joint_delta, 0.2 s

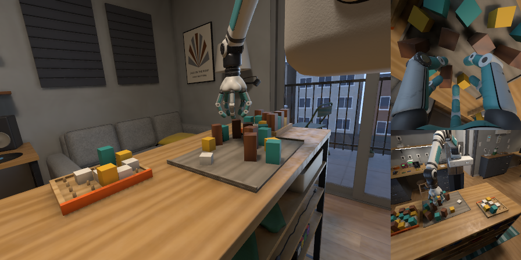R joints 25 53 75 0 50 -117, 652 -276 146, 2 -1 -100, -4 100 -1, 61, tips 0 -39 146, 37 -12 147, 23 31 147, -23 31 147, -36 -12 146. Torso joints 830. Base. Camera 122 285 257, 81 -55 -22, -58 -81 -8

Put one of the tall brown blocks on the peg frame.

R541527466497507469501t500501500i500500500m500500500r500500500l500500500 B500500500
